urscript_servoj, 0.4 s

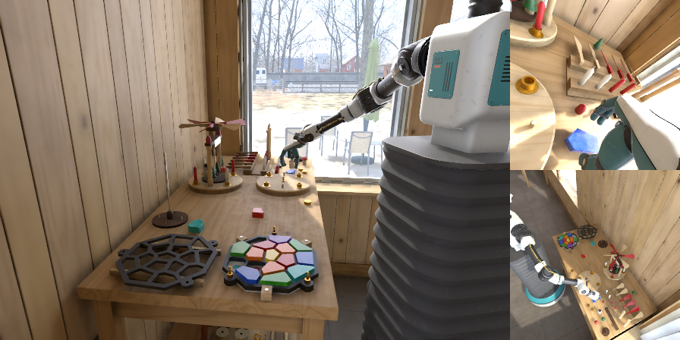R joints -23 66 58 62 -23 30, 233 -781 54, 0 0 -100, 67 -74 0, 56, tips 15 11 124, 24 82 125, 6 82 125, -10 40 66, -21 39 60. Torso joints 461. Base. Camera 629 714 489, -14 -95 -29, -99 15 0
servoj([-0.4001, 1.1523, 1.0096, 1.0774, -0.4046, 0.5154])
rq_move(107)
set_thumb([0.015, 0.011, 0.124])
set_index([0.024, 0.082, 0.125])
set_middle([0.006, 0.082, 0.125])
set_ring([-0.010, 0.040, 0.066])
set_little([-0.021, 0.039, 0.060])
set_torso([0.461])
set_base([0.000, 0.000, 0.0000])

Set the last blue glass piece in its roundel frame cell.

servoj([-0.2588, 1.0697, 0.8941, 1.0923, -0.4312, 0.3518])
rq_move(141)
set_thumb([0.015, 0.018, 0.124])
set_index([0.024, 0.074, 0.125])
set_middle([0.006, 0.075, 0.125])
set_base([0.000, 0.000, -0.0001])
